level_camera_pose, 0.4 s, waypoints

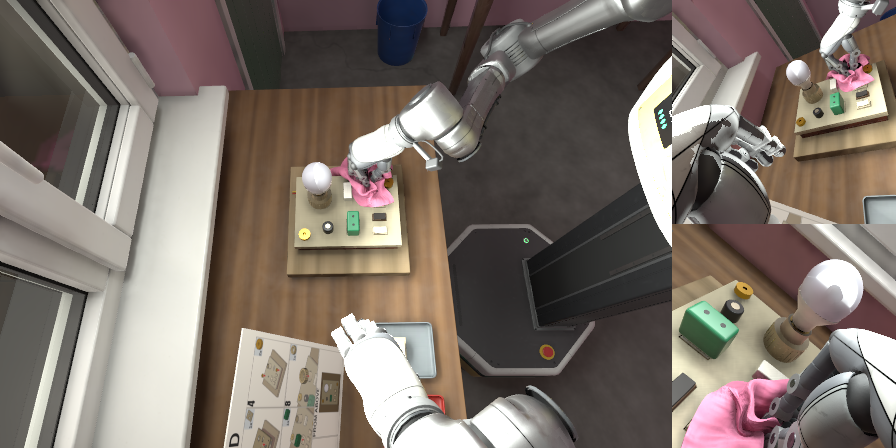R 48 785 422, -1 100 0, -100 -1 -9, 0, tips 16 38 135, 25 52 135, 6 54 136, -11 52 131. L 46 585 22, 0 100 0, 50 0 -87, 104, tips 9 10 133, 25 -112 135, 6 -113 135, -11 -113 131. Base. Camera 871, -3 93 37, 100 3 0
R512696356499600500400499491000t500500500i500500500m500500500r500500500 L511646255500600500550500413104t500500500i500500500m500500500r500500500 B500500500

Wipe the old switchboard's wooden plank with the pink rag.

R511697350500600500400500491000t506544477i493476488m499486492
